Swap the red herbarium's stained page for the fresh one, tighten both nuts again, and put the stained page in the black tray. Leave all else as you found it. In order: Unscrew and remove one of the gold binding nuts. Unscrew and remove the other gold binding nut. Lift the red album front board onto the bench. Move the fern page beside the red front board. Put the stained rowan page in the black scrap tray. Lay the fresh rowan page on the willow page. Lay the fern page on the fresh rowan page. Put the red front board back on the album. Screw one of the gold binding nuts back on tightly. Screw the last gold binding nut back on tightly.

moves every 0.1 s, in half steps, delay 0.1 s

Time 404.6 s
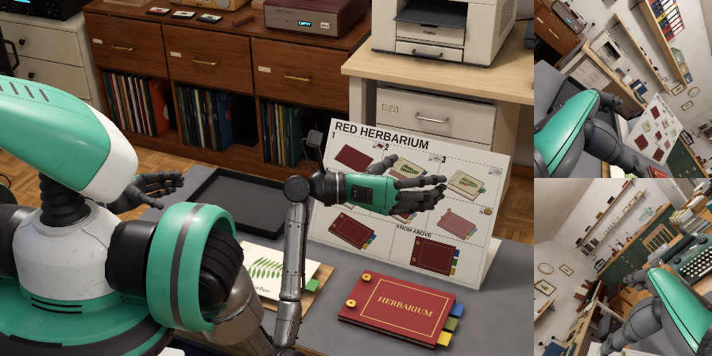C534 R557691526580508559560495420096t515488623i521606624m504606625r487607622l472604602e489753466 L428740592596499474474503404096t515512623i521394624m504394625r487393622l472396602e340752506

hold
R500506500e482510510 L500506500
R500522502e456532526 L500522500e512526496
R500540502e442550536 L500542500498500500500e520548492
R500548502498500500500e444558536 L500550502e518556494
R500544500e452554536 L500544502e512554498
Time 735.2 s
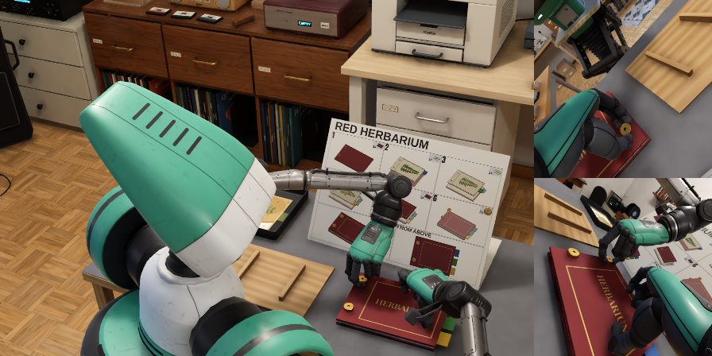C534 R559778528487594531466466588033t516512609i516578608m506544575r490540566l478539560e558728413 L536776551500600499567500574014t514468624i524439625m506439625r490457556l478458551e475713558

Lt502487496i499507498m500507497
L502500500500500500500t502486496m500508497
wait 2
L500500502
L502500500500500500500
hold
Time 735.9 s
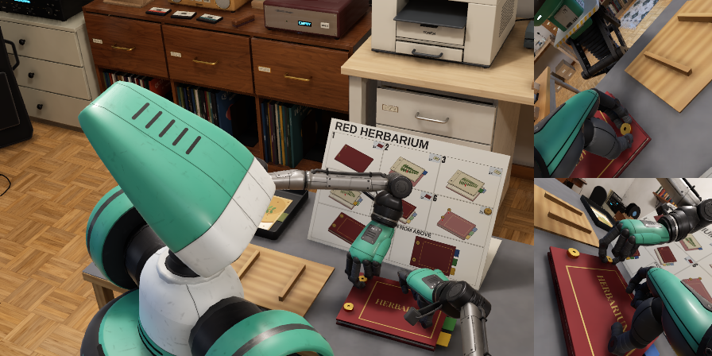C534 R559778528487594531466466588033t516512609i516578608m506544575r490540566l478539560e558728413 L536776551500600499567500574014t514468624i524439625m506439625r490457556l478458551e476713558

hold
hold
L500500502500496500500t501490497i498506498m500506498
L500500502500484500500t500497499i499502499m500502499
L500502502500446500500t500501500i500499500m500499500
L500502502500408500500i501499500m500499500
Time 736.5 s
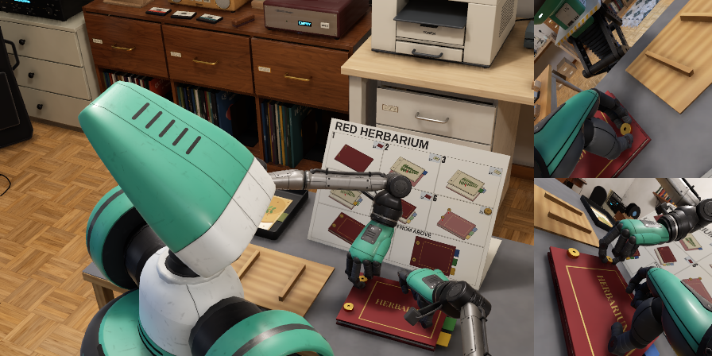C534 R559778528487594531466466588033t516512609i516578608m506544575r490540566l478539560e558728413 L536776550500600500561500579015t514469624i524439625m506438625r490457556l478458551e473714560

L500502502500386500500t501502500i500498500m500498500e406510548
Rt501494499 L500500502500382500500t501502500i500497500m500498500
L500500500498382500500t501506500i500494500m500494500r500501502l500501501
L500500500498382498500t500505500i500494500m500494499l501502503
L500500500498384498500i500496500r500500505l501502505e396484524
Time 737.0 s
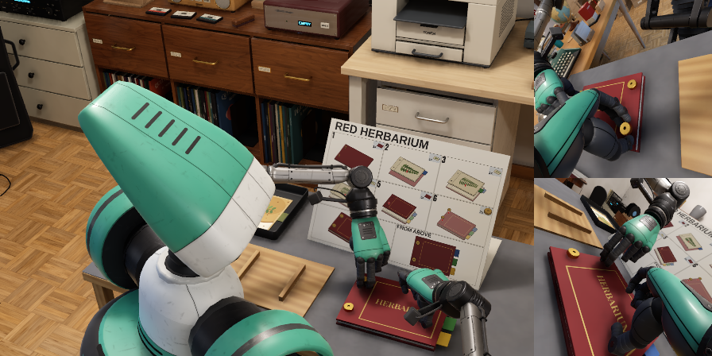C534 R559778528487594531466466588034t516512609i516578608m506544575r490540566l478539560e558728413 L536776551499600501468499595025t515473624i524433625m506433625r490458557l478459552e447716571

L500500498498390498500m500498500r500501504l500501503
L500500498498400498500m500500501r500501507l500500502
L500500496500408498500l500500502
L502500496500414498500t501501501m500501500
L502500494500416498500r500500502e478522494
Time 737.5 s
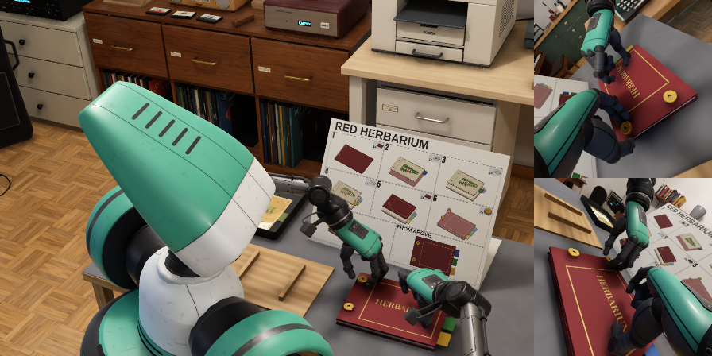C534 R559778528487594531466466588034t516512609i516578608m506544575r490540566l478539560e558728413 L535776551499600500406499533030t514475624i524431625m506430626r490459565l478461556e432712574

L502502496500414498500l500500502e488550486
L502500498500404500500
L504500500500394500500
L504500502502386500500l501500501
L504500500502382500500
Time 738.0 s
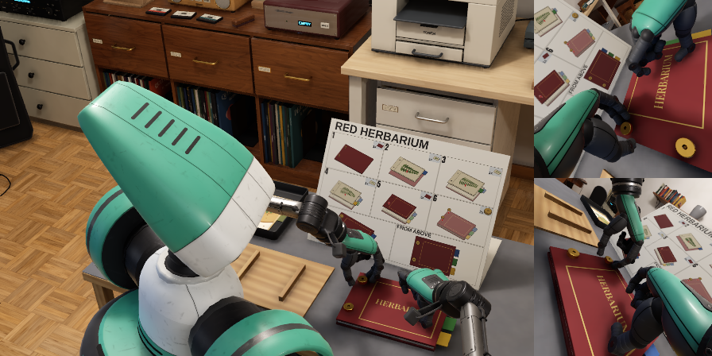C534 R559778528487594531466466588034t516512609i516578608m506544575r490540566l478539560e558728413 L536776551500600499413499451031t515476625i524431625m506430625r490459566l478461559e436723570

L502500498502402500500
L502500498502446502500
L500502500502482502500
hold
L500502500500500502500
